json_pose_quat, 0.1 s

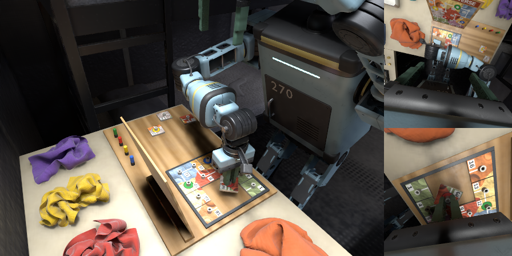R 419 64 62, 1 0 -100, 99 -13 1, 13. L 432 -19 479, 0 0 -100, 0 -100 0, 110. Base. Camera 786 416 637, -43 -67 -61, -84 54 1
{"right": {"position": [0.419, 0.064, 0.062], "rotation": [0.002, 0.752, 0.659, 0.005], "gripper": 0.013}, "left": {"position": [0.432, -0.019, 0.479], "rotation": [0.000, 1.000, 0.000, 0.000], "gripper": 0.110}, "base": [0.000, 0.000, 0.000]}

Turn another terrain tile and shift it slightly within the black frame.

{"right": {"position": [0.418, 0.062, 0.066], "rotation": [0.001, 0.636, 0.772, 0.004], "gripper": 0.007}}
